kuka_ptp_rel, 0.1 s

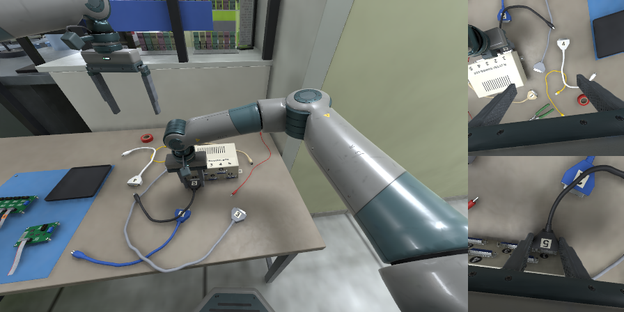R joints 95 -5 -101 92 -92 78 -91, 523 170 826, 10 1 -99, -14 99 0, 53. L joints 125 45 -109 88 114 -98 40, 619 337 1097, 0 0 -100, 0 100 0, 128. Torso joints 607. Base. Camera 139 4 1338, 73 1 -68, 2 -100 0

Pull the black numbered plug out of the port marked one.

R: PTP_REL {A1 0.01, A2 0.04, A3 0.09, A4 0.37, A5 0.14, A6 0.05, A7 0.30}
R: GRIP(42.9)
L: PTP_REL {A1 0.07, A2 0.04, A3 0.01, A4 0.13, A5 0.01, A6 -0.01, A7 0.10}
SET_base({forward 0.4, left 0.1, turn_left 0.00})
